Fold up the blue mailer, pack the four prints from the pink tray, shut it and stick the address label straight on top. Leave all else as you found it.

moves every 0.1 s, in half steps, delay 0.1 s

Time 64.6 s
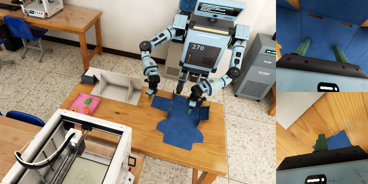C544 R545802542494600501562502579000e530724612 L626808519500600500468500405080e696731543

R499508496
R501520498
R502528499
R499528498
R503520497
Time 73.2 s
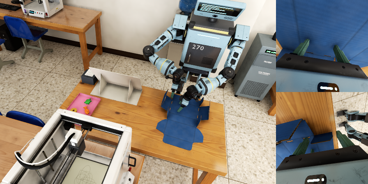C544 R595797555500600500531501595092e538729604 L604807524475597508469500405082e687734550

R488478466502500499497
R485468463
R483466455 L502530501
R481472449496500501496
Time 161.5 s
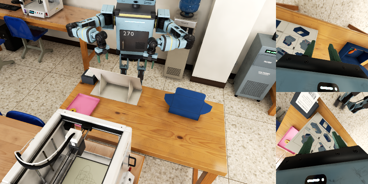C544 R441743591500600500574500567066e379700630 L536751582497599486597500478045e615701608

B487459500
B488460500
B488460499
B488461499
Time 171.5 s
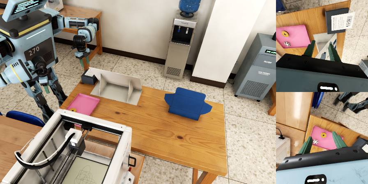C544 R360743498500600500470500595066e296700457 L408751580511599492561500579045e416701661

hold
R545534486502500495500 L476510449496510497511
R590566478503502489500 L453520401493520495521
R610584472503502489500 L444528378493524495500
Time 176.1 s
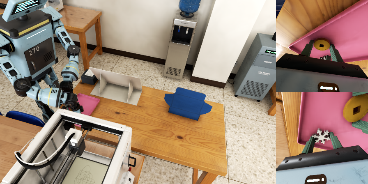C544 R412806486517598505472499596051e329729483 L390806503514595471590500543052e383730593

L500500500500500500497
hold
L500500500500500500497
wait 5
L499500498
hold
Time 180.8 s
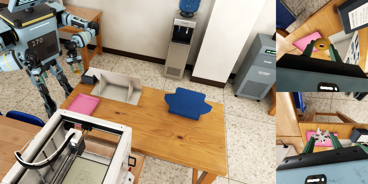C544 R346745525517599500500500600050e268703493 L391762571516595471587500549050e417707655

B476534477
B478532479
B480529481
B483525483
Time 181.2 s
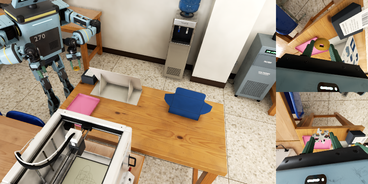C544 R339745540517599499507500600050e259703513 L387762583514594470590500543050e419707665

B486520486
B489515490
B493510494
B497505497
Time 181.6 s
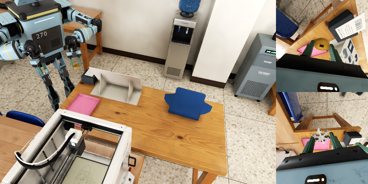C544 R336745548517599498510500599050e254703527 L385762590513594470592500539050e420707671

B499502498
B500503497
B500505494
B499508491
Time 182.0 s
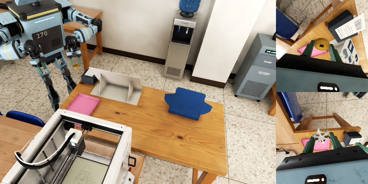C544 R336745549517599498512500599050e253703530 L385762590513595470592500538050e421707672

B499511489
B499514486
B499517484
B499519481
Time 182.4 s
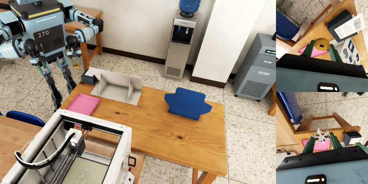C544 R335745552517599498515500599050e252703534 L386762591512595469594500535050e424707671

B499521479
B499523476
B499525474
B499527472
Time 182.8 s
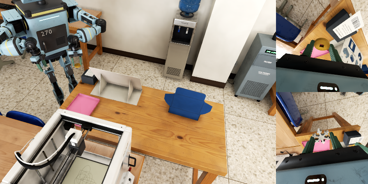C544 R333745558517599497522500597050e249703547 L387762593509595469596500528050e432707670

B498529471
B498531469
B499533467
B499534465
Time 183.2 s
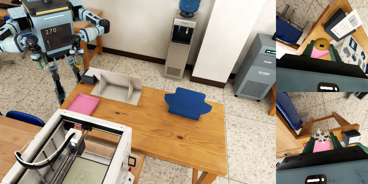C544 R332745566516599495531500595050e248703563 L389762596506595468598500519050e441707668

B499535463
B499537462
B499538461
B498538461
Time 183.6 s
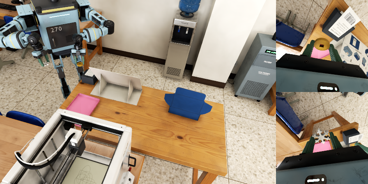C544 R332745575516599493542500591050e247703582 L392762598503595467600500508050e451707664

B498539460
B499540459
B499541458
B499541459
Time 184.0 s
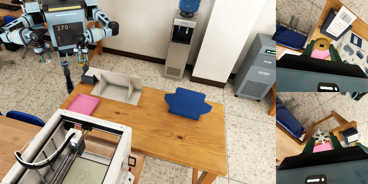C544 R332745583515599491551500586050e249703597 L394762600499595467600500497050e459707660

B499541459
B499540459
B498540459
B498540459
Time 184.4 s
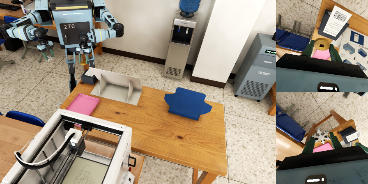C544 R335745593514599490562500579050e253703617 L398762602495595468599500485050e470707654

B499539460
B499538460
B499537462
B499536463
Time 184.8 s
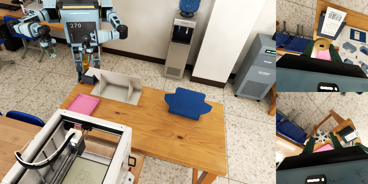C544 R338745602512599488571500571050e259703636 L402762604491595469596500473050e479707647

B499535464
B498534466
B498532467
B499530469
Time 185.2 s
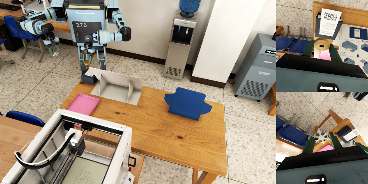C544 R342745611511599487578500562050e269703656 L406762605487595470592500462050e488707637

B499528471
B499527473
B499525475
B499522478
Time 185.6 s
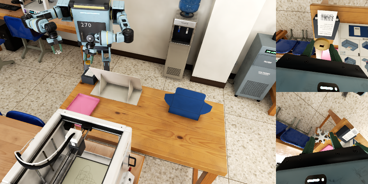C544 R345745617510599486583500555050e276703667 L408762605485595471589500454050e494707631

B499519480
B499517482
B499515484
B499513487
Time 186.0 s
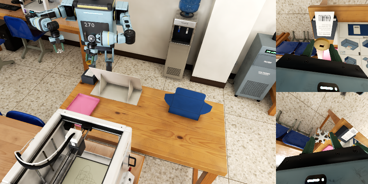C544 R347745621509599486586500551050e282703675 L410762605483595472586500449050e496707626

B499510490
B499507493
B500505495
hold
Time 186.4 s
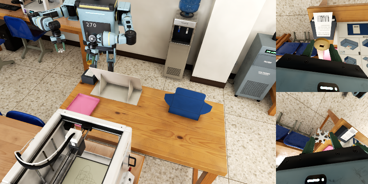C544 R349745622508599485587500549050e284703678 L411762606483594472585500448050e498707625

hold
hold
hold
hold
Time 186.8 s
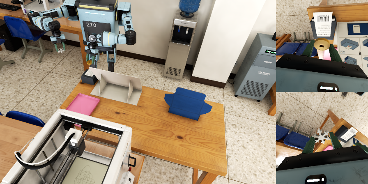C544 R348745622509599485587500548050e284703678 L411762606483595472585500447050e498707624

hold
hold
B500501500
B500502500
B501504499
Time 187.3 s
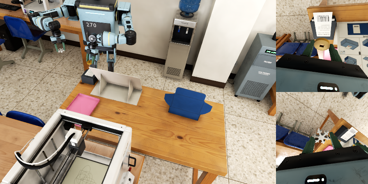C544 R349745622509599485587500548050e285703678 L411762606483595472585500447050e498707624

B501506499
B501508499
B501509499
B501510499
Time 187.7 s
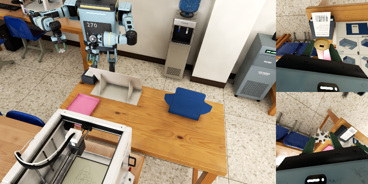C544 R351745622509599485588500548050e287703678 L413762605483595472585500447050e500707623

B501511499
B501513498
B501514498
B501516498
